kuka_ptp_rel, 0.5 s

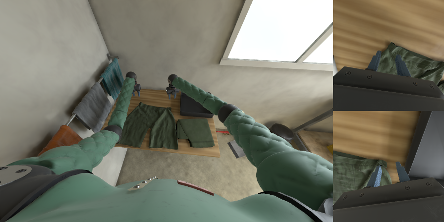R joints 56 10 -68 61 53 -85 25, 906 30 914, 0 0 -100, 34 -94 0, 41. L joints 34 14 -5 68 14 -101 0, 906 382 914, 0 0 -100, 0 -100 0, 41. Torso joints 933. Base. Head 6 52. Camera 144 10 1685, 61 6 -79, 10 -100 0

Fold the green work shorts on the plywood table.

R: PTP_REL {A1 -1.43, A2 -0.13, A3 1.72, A4 0.51, A5 -1.47, A6 -0.42, A7 9.94}
L: PTP_REL {A1 -1.06, A2 -0.30, A3 -0.03, A4 1.15, A5 -0.18, A6 0.97, A7 0.43}
